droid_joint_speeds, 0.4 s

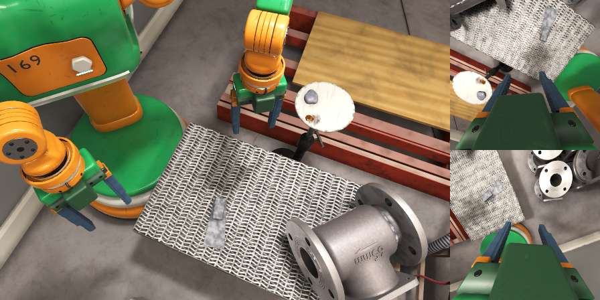R joints 99 19 -96 118 86 -82 81, 316 -18 517, 17 5 -98, 30 -95 0, 61. L joints 23 104 -29 135 93 -74 28, 251 290 503, 4 -1 -100, -20 -98 0, 62. Torso joints 373. Camera 513 120 1036, -39 16 -90, 38 92 0

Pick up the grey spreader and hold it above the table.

[-0.42, 0.47, -0.51, 0.50, -1.06, 0.40, -0.14, 0.34, -0.17, -1.47, -0.17, -0.28, -1.24, -0.62, 0.10, 0.31, 0.000]
